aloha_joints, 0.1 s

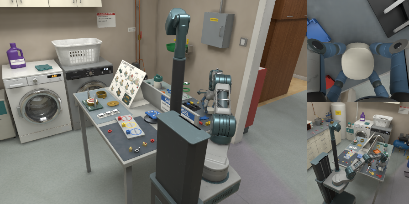R joints -34 -15 47 61 0 72 36, 524 473 914, 0 0 -100, 97 23 0, 70, tips 0 -44 157, 44 0 157, 0 45 157, -45 0 157. Torso joints 570. Base. Camera -621 -517 1667, 49 75 -44, 84 -53 3
[-0.594, -0.269, 0.828, 1.063, 0.003, 1.249, 0.629, 0.44, 0.000, -0.044, 0.157, 0.044, 0.000, 0.157, 0.000, 0.045, 0.157, -0.045, 0.000, 0.157, 0.570, 0.000, 0.000, 0.000]

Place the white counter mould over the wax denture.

[-0.601, -0.262, 0.771, 1.033, 0.002, 1.324, 0.627, 0.34, 0.000, -0.033, 0.154, 0.026, 0.000, 0.152, 0.000, 0.025, 0.152, -0.026, 0.000, 0.152, 0.570, 0.000, 0.000, 0.000]
